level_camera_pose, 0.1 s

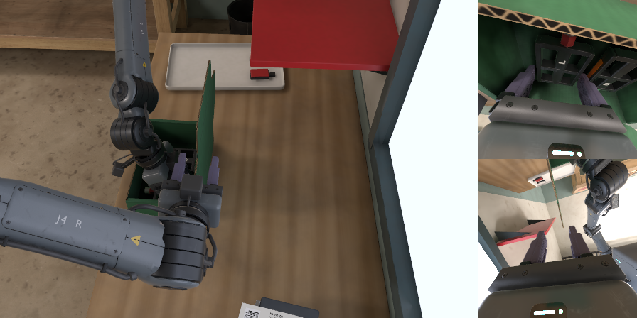R -70 649 521, 6 20 98, -99 -9 8, 45. L -131 914 658, 41 91 -3, 8 0 100, 83. Base. Camera 937, 0 77 64, 100 0 0
R483662380506520598401491508045 L467728414541591497508500600083 B500500500

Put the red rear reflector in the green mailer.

L467723414541591497508500600083
